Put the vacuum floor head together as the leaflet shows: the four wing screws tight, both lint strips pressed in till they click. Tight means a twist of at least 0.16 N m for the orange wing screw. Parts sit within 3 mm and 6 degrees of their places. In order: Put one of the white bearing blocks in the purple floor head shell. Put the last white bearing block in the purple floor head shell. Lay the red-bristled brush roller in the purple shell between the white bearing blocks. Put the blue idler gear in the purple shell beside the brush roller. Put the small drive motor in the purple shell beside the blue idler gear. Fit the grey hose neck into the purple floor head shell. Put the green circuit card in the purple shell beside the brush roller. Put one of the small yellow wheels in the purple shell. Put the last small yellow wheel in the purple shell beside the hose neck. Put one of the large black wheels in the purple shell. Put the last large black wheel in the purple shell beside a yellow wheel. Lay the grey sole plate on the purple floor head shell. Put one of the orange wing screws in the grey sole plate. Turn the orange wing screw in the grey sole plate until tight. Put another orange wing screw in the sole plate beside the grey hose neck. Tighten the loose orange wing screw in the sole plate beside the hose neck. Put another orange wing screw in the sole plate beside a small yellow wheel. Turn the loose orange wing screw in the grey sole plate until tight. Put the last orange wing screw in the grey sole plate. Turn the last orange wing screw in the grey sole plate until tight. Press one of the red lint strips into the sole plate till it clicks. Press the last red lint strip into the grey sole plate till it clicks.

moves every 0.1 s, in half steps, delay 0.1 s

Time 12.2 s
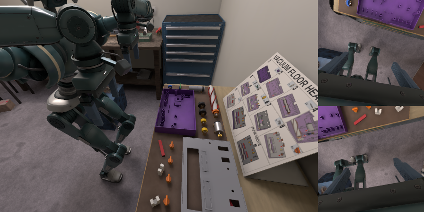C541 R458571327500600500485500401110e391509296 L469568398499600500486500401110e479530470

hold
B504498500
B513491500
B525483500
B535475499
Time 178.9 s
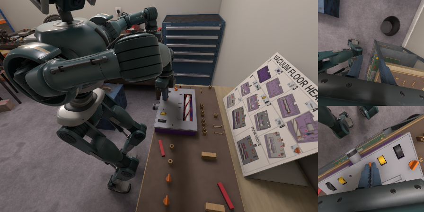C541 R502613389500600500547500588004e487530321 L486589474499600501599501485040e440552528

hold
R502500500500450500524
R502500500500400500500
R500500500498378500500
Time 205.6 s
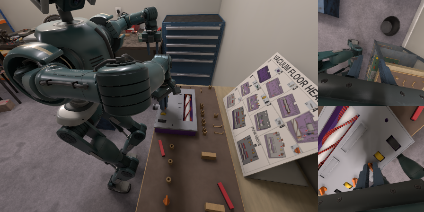C541 R499613373501600499443500418005e482536303 L486589474499600501599501485040e440552528

R500502500500614500500
R500502500500624500500
R500502500500624498500
R500500502500624498500
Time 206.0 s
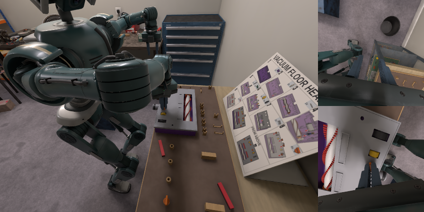C541 R499613373500600499404500473004e482534304 L486589474499600501599501485040e440552528

R500500502502624498500e499488504
R502500502502624498500
R502500502502622498500
R502500502502624498500
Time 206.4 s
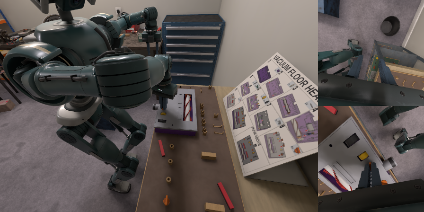C541 R499613373500600499426501567004e482532305 L486589474499600501599501485040e440552528

R502500502502624498500e498488502
R502500500502624498500
R502500500500622498500
R502500500500616498500
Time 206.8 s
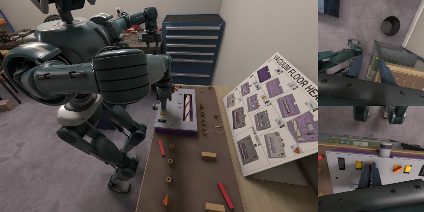C541 R499613373500600500507500600004e482530305 L486589474499600501599501485040e440552528

R502500500500572498500
R502500500500528498500
hold
hold
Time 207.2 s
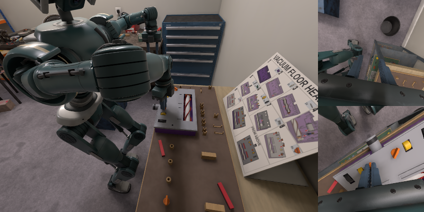C541 R499613373500600500548500588004e482530305 L486589474499600501599501485040e440552528

R502500500498450498524e500498500
R502500500498400498500
R500500500498378500500
R498502500500378500500e500508498
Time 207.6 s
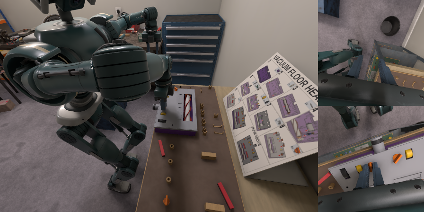C541 R499613373501600499504501600020e482531305 L486589474499600501599501485040e440552528

R500502500500378500500
R500500500500378500500
R500500500498378502500
R500500498498376500500
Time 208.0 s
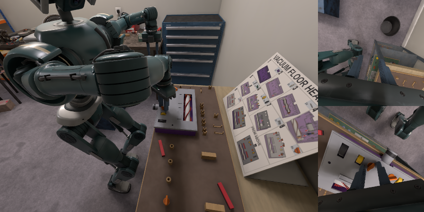C541 R499613373501600500425501566028e482533304 L486589474499600501599501485040e440552528

R500500500500376500500e500506498
R500500500500378500500
R500500500498376502500
R500500500498376502472
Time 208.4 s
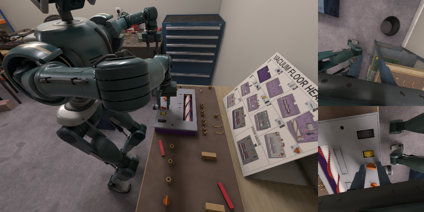C541 R499613373501600500400501494028e482534304 L486589474499600501599501485040e440552528

R500500500500376500500e500506500
R500500500500394500500
R500500500500476500500
R500500500500566500500
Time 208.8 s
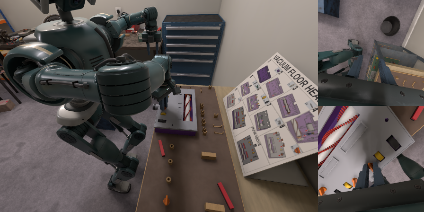C541 R499613373501600499442500418005e482536303 L486589474499600501599501485040e440552528

R500500500502612500500e499490504
R500500500502622500500
R500500500502622500500
R500500500502624500500
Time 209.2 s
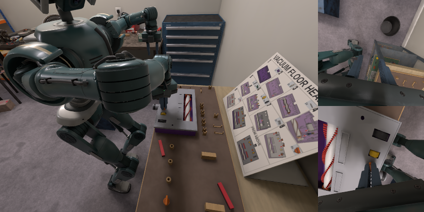C541 R499614373500600499402500483004e482534304 L486589474499600501599501485040e440552528

R500500500502622498500
R500500500500620498500e499488504
R500500500502622498500
R500500500502622498500
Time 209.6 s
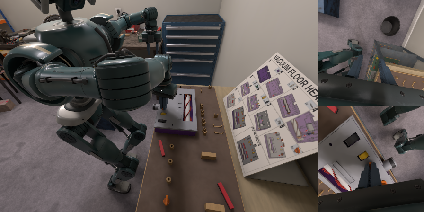C541 R499614373500600499424501565004e482533304 L486589474499600501599501485040e440552528

R500500500502622498500e499488506
R502500500500622498500
R502500500500620498500
R502500500500620498500
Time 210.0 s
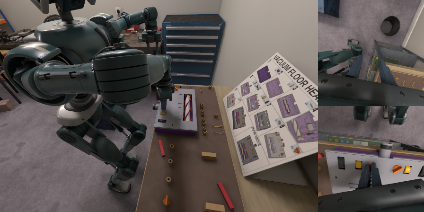C541 R499614373500600499492501600004e482531305 L486589474499600501599501485040e440552528

R502500500500612498500e499486506
R500500500500598498500
R500500500500582498500
R502500502500562498500
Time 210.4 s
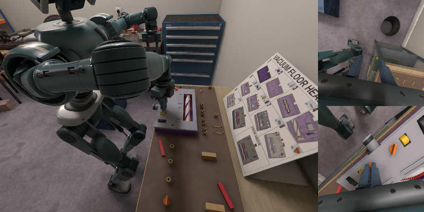C541 R499614373500600500567500574004e482529306 L486589474499600501599501485040e440552528

R502500502500534500500
R502500500500512500500
hold
hold
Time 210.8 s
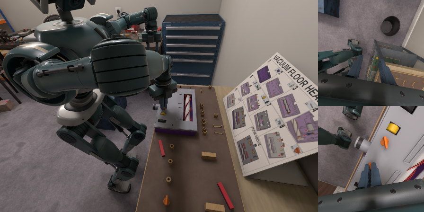C541 R499614373500600500585500552004e482528306 L486589474499600501599501485040e440552528

R500500500500450500524
R500500500500400500500e500506498
R500500500500378500500
R500500502498378500500
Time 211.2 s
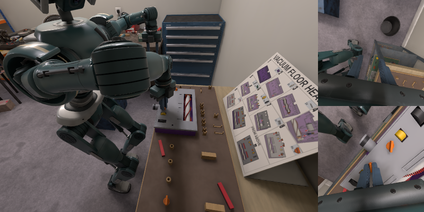C541 R499614373500600500554500584017e482529306 L486589474499600501599501485040e440552528

R500500500498378500500
R500500500500378500500
R500500500500376500500e499508494
R500500500500378500500
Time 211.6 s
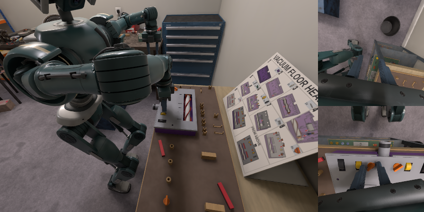C541 R499614373500600500468500595028e482532305 L486589474499600501599501485040e440552528

R500500500500378500500
R500500498498378500500e500506498
R500500500498378500500
R500500500500376502472
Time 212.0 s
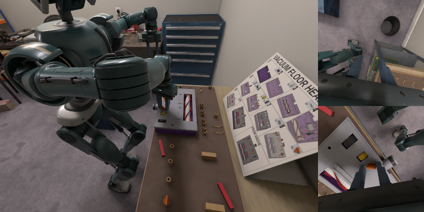C541 R499614373501600500410501545028e482534304 L486589474499600501599501485040e440552528

R500502500500378502500
R500500498500392500500e500504500
R500500500500474500500
R500500500500564500500
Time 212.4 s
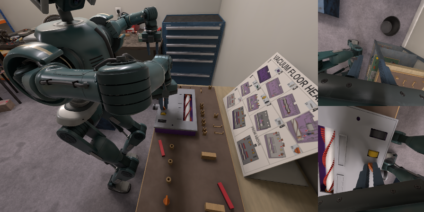C541 R499614373500600500409500458005e482535303 L486589474499600501599501485040e440552528

R500500500500610500500
R500500500500618498500
R500500500500616498500e499486504
R500500500502618500500
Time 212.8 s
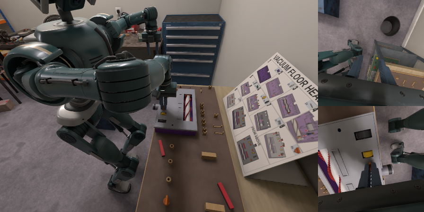C541 R499614373501600499405501531004e482534304 L486589474499600501599501485040e440552528

R502500500502620500500
R502500500500618498500
R502500500500618498500e499486506
R502500500500618498500
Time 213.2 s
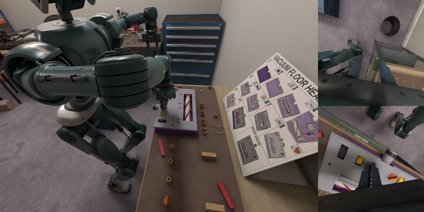C541 R499614373500600499463501593004e482532305 L486589474499600501599501485040e440552528

R502500500500616498500
R502500500500616498500
R502500500500610498500
R502500500500600498500e499486506
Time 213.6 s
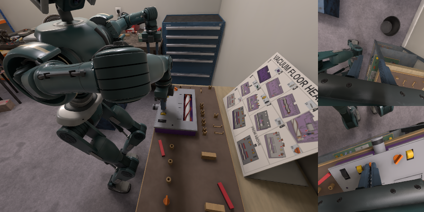C541 R499614373500600500545500589004e482530305 L486589474499600501599501485040e440552528

R502500500500582498500
R502500500500562498500
R502500500500536498500
hold
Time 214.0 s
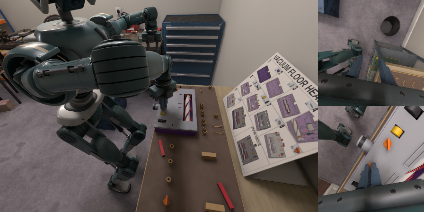C541 R499614373500600500582500557004e482528306 L486589474499600501599501485040e440552528

hold
hold
R502500500500502500515
R502500500500502500510
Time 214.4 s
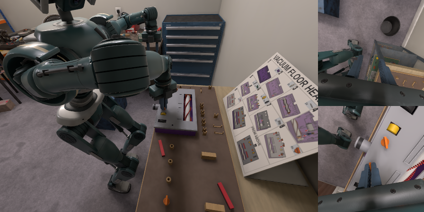C541 R499614373500600500585500552005e482528306 L486589474499600501599501485040e440552528

hold
hold
R498496500
R498492500
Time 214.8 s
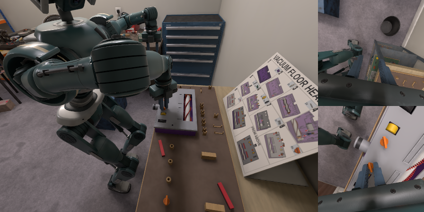C541 R499614373500600500585500552014e482528306 L486589474499600501599501485040e440552528

R500484500
R500476500
R500474492500494500500
R499478475500480500500
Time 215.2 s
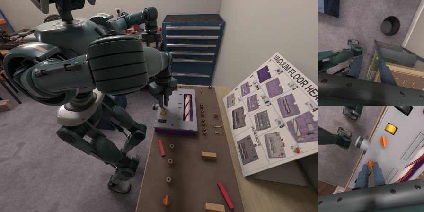C541 R499610373501600500585500552014e481527306 L486589474499600501599501485040e440552528

R498484451498464500506
R499488430498448500500
R500490414500434500500e452504430
R500490404500426502500
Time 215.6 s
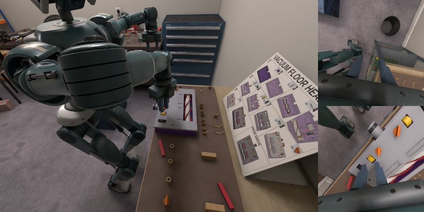C541 R499606359501600500561500580020e473526293 L486589474499600501599501485040e440552528

R500492398500422502500
R498494393498420500500
R498496393498418500500
R498496393498416500500e426518443
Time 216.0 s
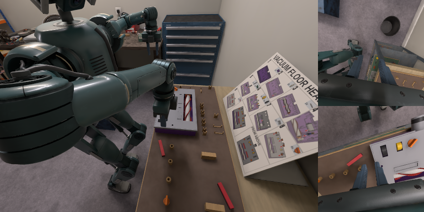C541 R499605337501600500507500600020e458531276 L486589474499600501599501485040e440552528

R500498396500418502500
R500500396500418502500
R498502395498418500500
R498502395498418500500
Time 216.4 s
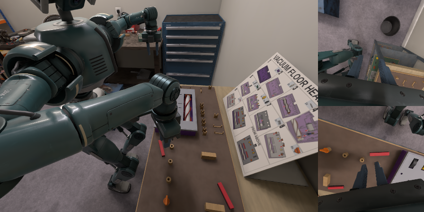C541 R499605315500600500450500586020e442536267 L486589474499600501599501485040e440552528

R498504395498418502500
R500506396500418502500
R499508402500424500500e452516486
R498510416500434500500e465512490
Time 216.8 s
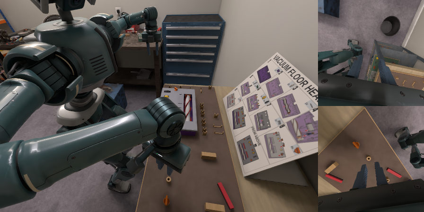C541 R499606293500600500411500545020e430541263 L486589474499600501599501485040e440552528

R500512434498448500500e478508495
R500514453498462500500
R500510471500476500500
R501506488500490500500
